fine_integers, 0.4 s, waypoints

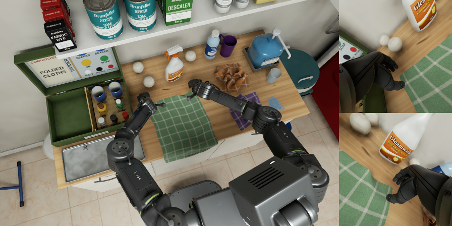R 656 -93 939, 2 0 -100, 100 0 2, 38, tips 13 14 105, 18 65 106, 3 64 105, -11 65 102, -23 67 92. L 657 159 939, 1 -1 -100, -100 1 -1, 38, tips 13 -14 104, 17 -65 106, 3 -65 105, -11 -65 102, -23 -66 92. Base. Camera 141 207 2077, 35 -12 -93, -29 -96 1
65629,-9298,93862,22126,22156,200,3831,1264,1373,10458,1752,6488,10560,328,6440,10501,-1074,6492,10172,-2324,6669,9183,65659,15933,93926,-22140,22252,-211,3809,1279,-1393,10444,1739,-6453,10561,308,-6472,10522,-1084,-6517,10182,-2325,-6639,9200,0,0,0

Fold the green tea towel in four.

65597,-9426,91106,22099,22161,57,3833,1259,1383,10458,1717,6527,10507,328,6443,10497,-1071,6497,10168,-2276,6667,9166,65325,15503,91272,-22081,22151,-145,3839,1268,-1353,10467,1734,-6531,10541,326,-6397,10484,-1081,-6522,10179,-2324,-6603,9238,4,23,1
